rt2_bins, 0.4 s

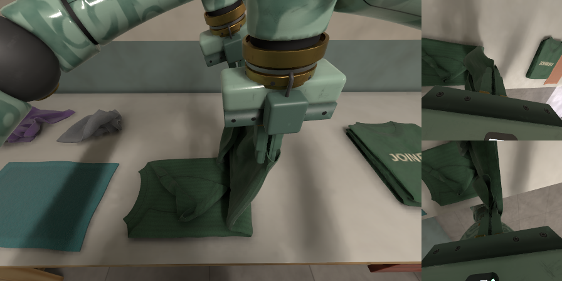R 353 -80 1096, -1 -11 -99, 0 -99 11, 3. L 558 -70 1098, 11 -32 -94, 0 -95 32, 4. Base. Head 0 45. Camera 183 -1 1291, 71 0 -71, 0 -100 0

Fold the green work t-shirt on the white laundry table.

0 128 124 129 129 127 128 251 128 124 129 127 127 129 255 128 128 128 128 128
